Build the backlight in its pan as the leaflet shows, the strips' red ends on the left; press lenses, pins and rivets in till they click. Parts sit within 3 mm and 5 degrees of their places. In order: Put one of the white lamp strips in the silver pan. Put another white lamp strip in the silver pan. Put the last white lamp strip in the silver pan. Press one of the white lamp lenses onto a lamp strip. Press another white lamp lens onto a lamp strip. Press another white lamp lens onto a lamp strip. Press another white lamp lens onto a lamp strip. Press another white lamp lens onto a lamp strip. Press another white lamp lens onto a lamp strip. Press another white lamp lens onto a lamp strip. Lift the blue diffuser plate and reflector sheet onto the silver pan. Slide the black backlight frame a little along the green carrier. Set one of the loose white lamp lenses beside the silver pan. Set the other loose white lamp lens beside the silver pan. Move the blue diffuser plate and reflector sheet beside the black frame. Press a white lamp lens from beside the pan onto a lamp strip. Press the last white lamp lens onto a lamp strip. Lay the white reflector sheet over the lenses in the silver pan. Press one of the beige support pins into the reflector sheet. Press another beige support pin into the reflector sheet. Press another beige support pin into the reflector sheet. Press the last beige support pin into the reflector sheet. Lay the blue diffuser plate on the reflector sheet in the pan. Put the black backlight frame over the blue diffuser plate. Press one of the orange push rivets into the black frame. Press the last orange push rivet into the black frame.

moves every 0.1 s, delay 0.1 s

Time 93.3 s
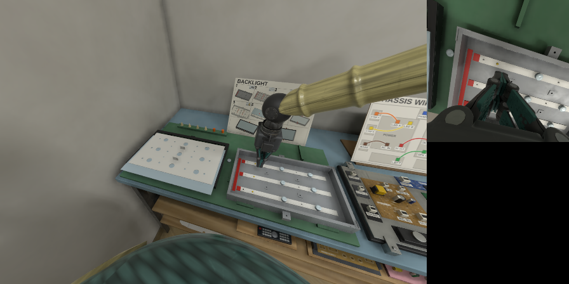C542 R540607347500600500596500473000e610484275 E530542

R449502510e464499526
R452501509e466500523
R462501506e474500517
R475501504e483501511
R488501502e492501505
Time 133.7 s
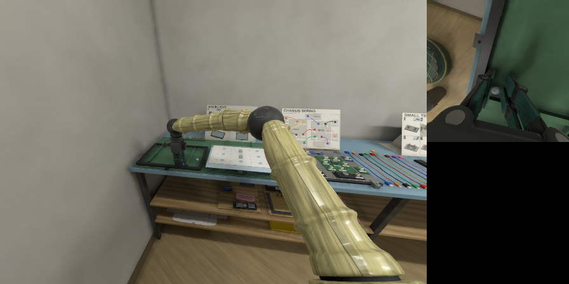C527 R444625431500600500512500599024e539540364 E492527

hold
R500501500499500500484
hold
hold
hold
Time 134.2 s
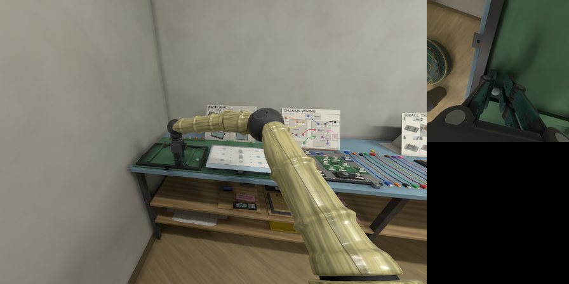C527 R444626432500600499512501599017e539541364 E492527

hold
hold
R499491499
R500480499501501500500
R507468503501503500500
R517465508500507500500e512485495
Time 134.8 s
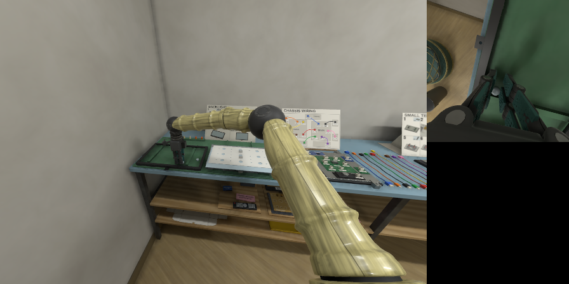C527 R444620431500600500514500599017e539538363 E492527

R530477515499512500500e520491497
R540492519500516500500e524496500
R544499521500518500500e526498500
R545500521500518500500e524499500
R544500522500518499500e522500499
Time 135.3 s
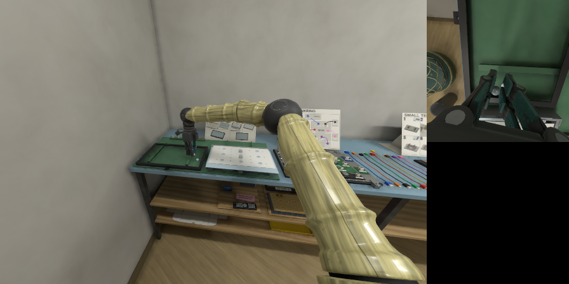C527 R463612441500600500540500592017e550533362 E492527

R544500522500518499500e521501499
R544500521500518500500e521501499
R545499521500518500500e521501498
R545499521501518499500e519502499
R544499521501518499500
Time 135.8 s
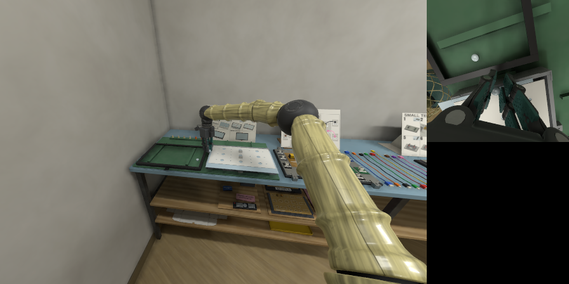C527 R488612453500600500569500573017e562534361 E492527

R544500521500518500500
R544499522500518500500
R544500522500518499500e512508500
R544500521500518499500
R545500521501518500500
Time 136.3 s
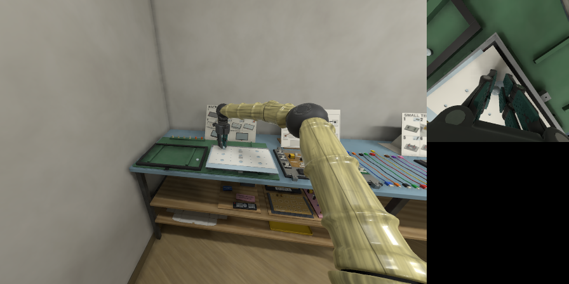C527 R513612465500600499589500545017e570536361 E492527

R544499521501518500500
R544499521500518499500
R544499522500518499500e503515504
R544500522501518499500e503517505
R544501521501518500500
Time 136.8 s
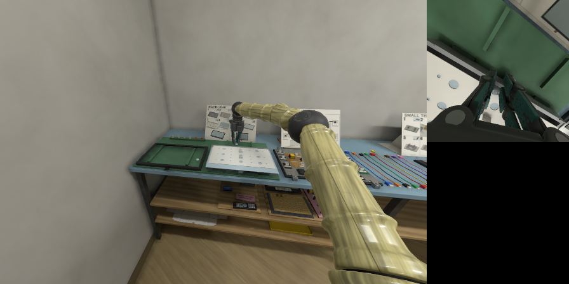C527 R538612477500600500599500512017e574542363 E492527

R540506520501517500500
R534513517501514499500
R521523510500508499500
R508528504500503499500
R500522500
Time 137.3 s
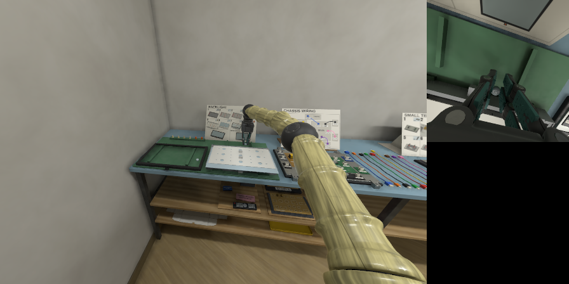C527 R555620485500600500599500488017e571554366 E492527

R498511499
R499503499
hold
hold
hold
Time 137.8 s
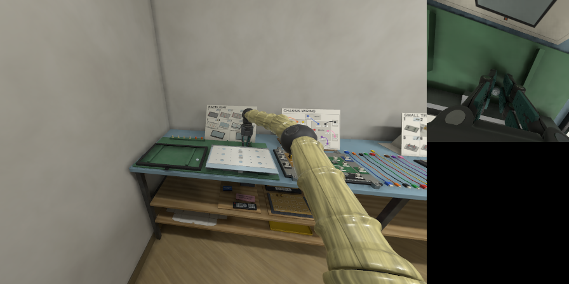C527 R555625485500600500599500487017e572556366 E492527

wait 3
R499499499
hold
hold
R500499500
hold
R500500499
R501502498
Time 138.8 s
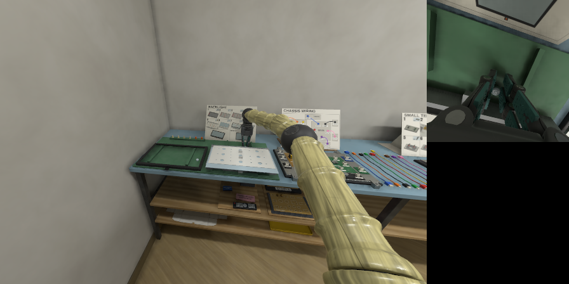C527 R555625485500600500599500487017e572556366 E492527

R502504498
R502504498500500501500
R501503498500500501510
R500501499500500500507
hold
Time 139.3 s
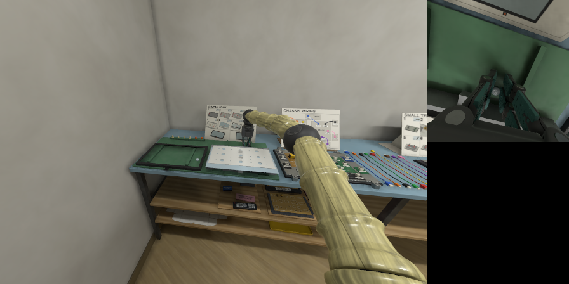C527 R556626484499600500599501487017e574556366 E492527

hold
R500495500
R500486500
R496474498e502490496
R489463494
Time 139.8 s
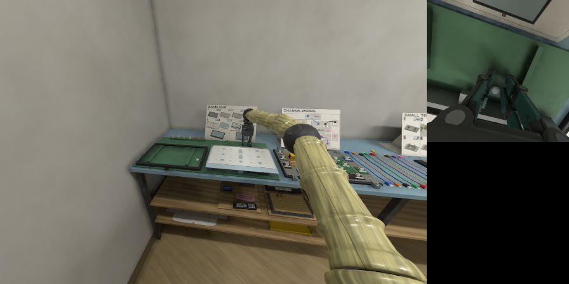C527 R556624484500600500599500487024e574555366 E492527

R478467489
R463483483
R454495478
R453498477e500480494
R453497477e497484495
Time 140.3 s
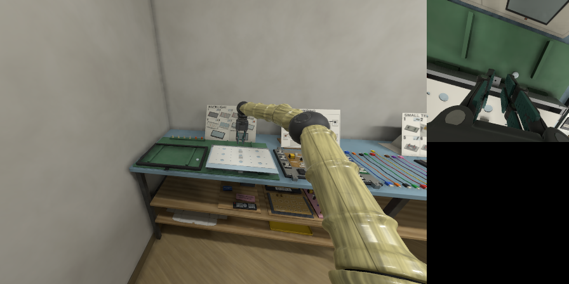C527 R541612477500600500599500487024e575542362 E492527

R452498477e493485496
R452498478e490486497
R453498478e488487497
R454498478e486488498
R453498478e484489498
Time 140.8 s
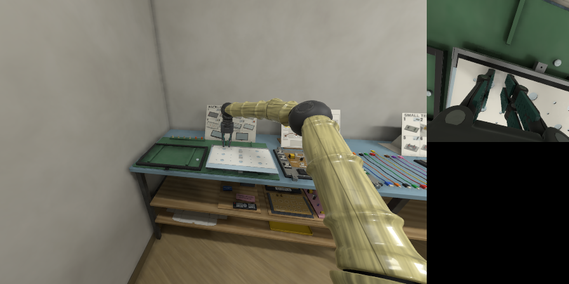C527 R515611465500600500599500487024e571533360 E492527

R453498478e483491498
R453498478e481491498
R454498478e480492499
R453498478e478492499
R454500478e477494499
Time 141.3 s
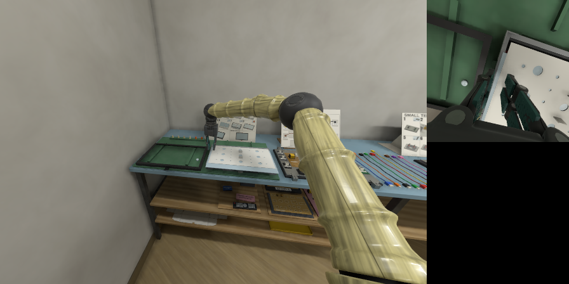C527 R489610453500600500599500488024e560528359 E492527

R455502479e476496499
R465507483e481500500
R481514491e490504502
R494515497e497506503
hold
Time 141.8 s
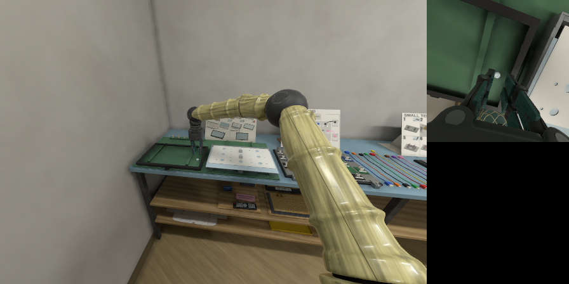C527 R469613443500600500599500488024e550526359 E492527

hold
hold
R500500500
hold
hold
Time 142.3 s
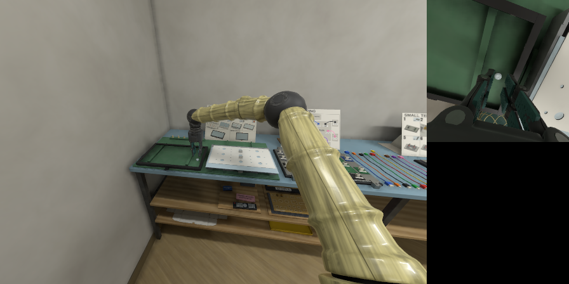C527 R469615443500600500599500488024e550527359 E492527

R500501500
hold
hold
R500499500
hold
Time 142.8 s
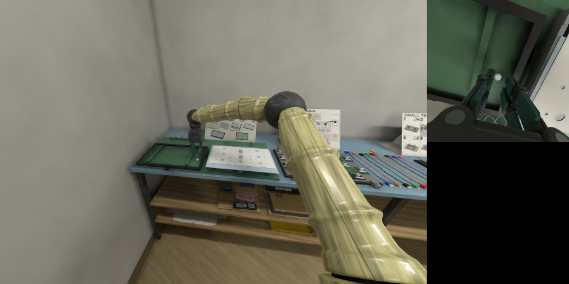C527 R469615443500600500599500488024e550528359 E492527

R500501500
R500506500
R500512499
R500518499
R500520499
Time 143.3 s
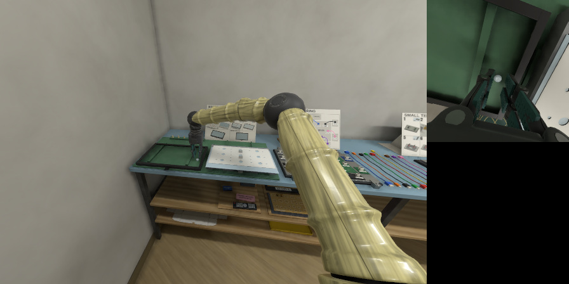C527 R469619443500600500599500488024e550528360 E492527

R500516500
R500511500
hold
R500502499
R500500500500501500484e502502501
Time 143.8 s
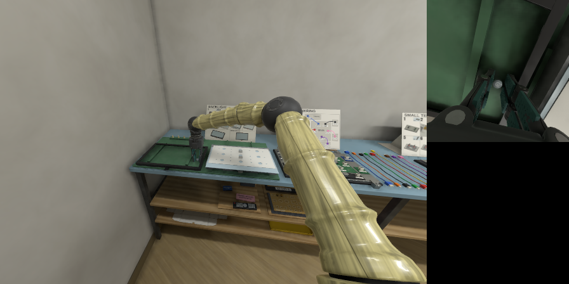C527 R469626443500600500599500488024e549531361 E492527

Re501502501
hold
hold
hold
hold
R499490499
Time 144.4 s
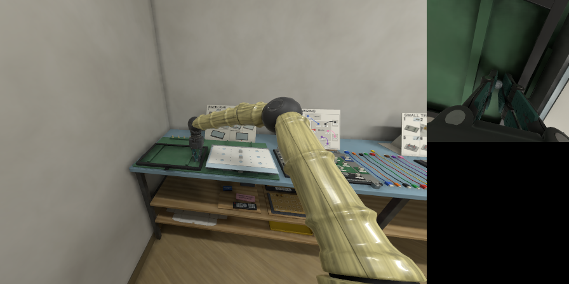C527 R469626443500600500599500487014e549532361 E492527

R500478500500499499500
R507468504e505489495
R516466510e511491496
R530478519e516498498
R540493526500500500500e517507502
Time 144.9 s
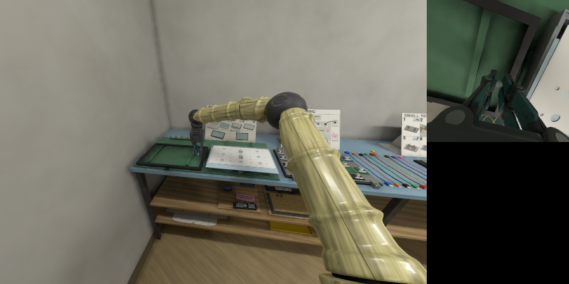C527 R473614445500600500599500488014e551528359 E492527

R544501529e518512504
R545500529
R544499528
R543500528
R544500528e511516505
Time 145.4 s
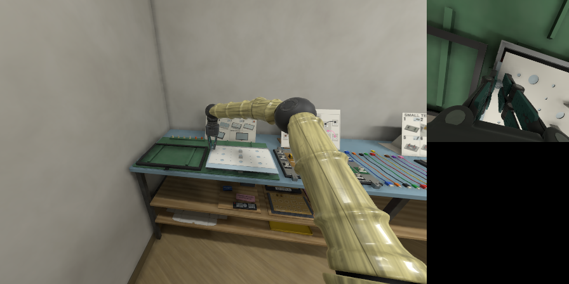C527 R496612461500600500599500488014e560533361 E492527

R545499529e509519506
R545500529
R542501528
R539505526
R535511523
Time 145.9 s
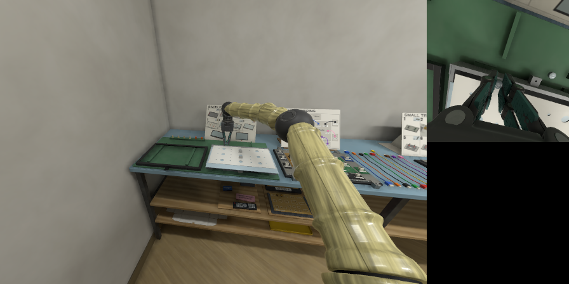C527 R521612476500600499599500488014e563543364 E492527

R521522515
R507529506
R500522500
R499510499
R499502499
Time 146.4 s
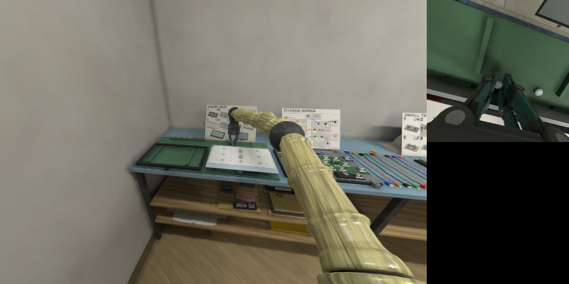C527 R532623483501600500599499488014e561553367 E492527

R499501500
hold
hold
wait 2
R499499499
hold
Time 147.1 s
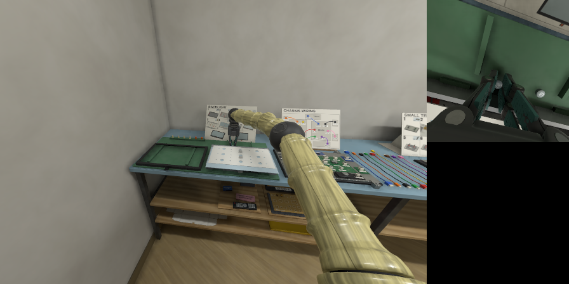C527 R532624483500600500599500488014e561554367 E492527

hold
R499499500
hold
hold
R500501500
R501503500500500501500
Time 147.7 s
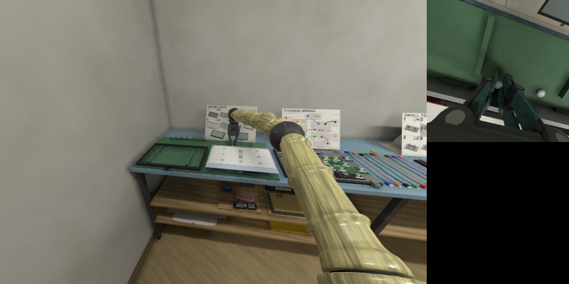C527 R531624483500600500599500488014e561554367 E492527

R501505500
R500505500500500501510
hold
hold
hold
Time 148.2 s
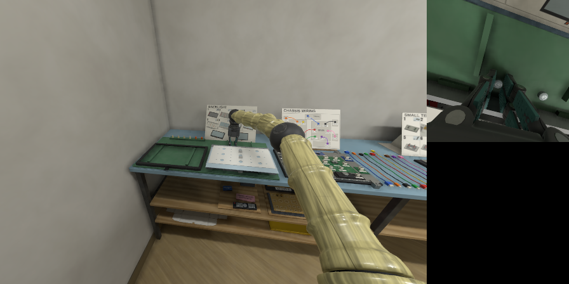C527 R531626483499600500599501488023e562555367 E492527

R500498500
R500490500e502498499
R500479499e502493498
R499465497e500484496
R495457493500498499500e501476493
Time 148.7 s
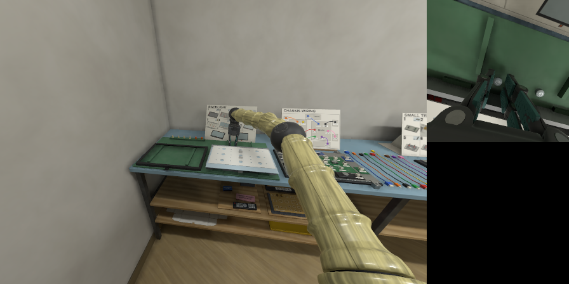C527 R532622483499600500599501487024e562553367 E492527

R487466479500492499500e516466489
R480482464500487500500e531462485
R477493457500484501500
R474497454499483500500
R473498453499483500500
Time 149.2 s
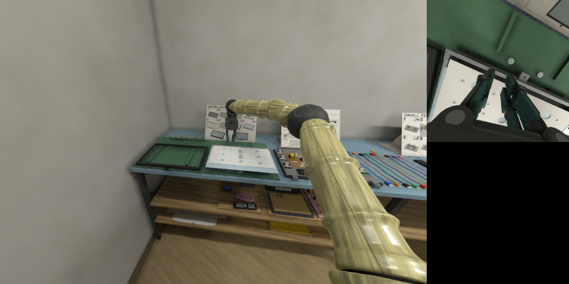C527 R524607470500600501600500505024e573536360 E492527

R472498453499483501500e521480486
R474498454499483501500e518485488
R474499454499483500500e514486489
R472499454499484500500e511486490
R472498453499483500500e508487491
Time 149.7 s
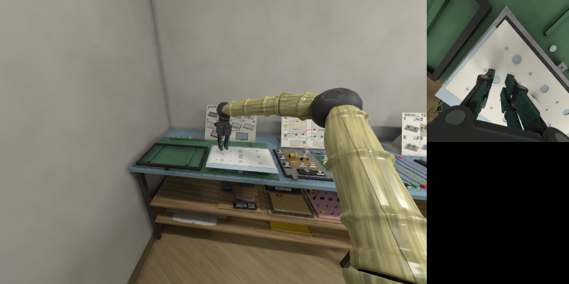C527 R509606445500600501593500536024e583524352 E492527

R473499454499483501500e506489492
R474500454499483501500e505491493
R474498454499483500500e503491494
R473498453499483500500e500492495
R473499455499484500500e498492496
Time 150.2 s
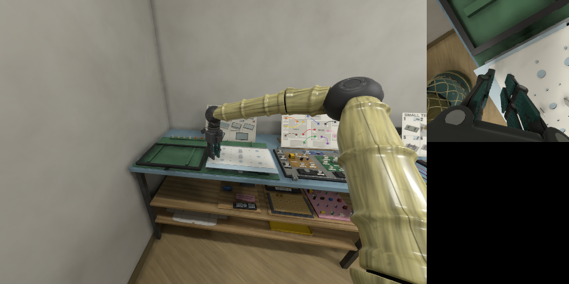C527 R494605419500600501577499564024e586517348 E492527

R473499455499484500500e497493497
R473499455499483500500
R474499456499484500500
R479499465499487500500
R485499476499491501500e497500501
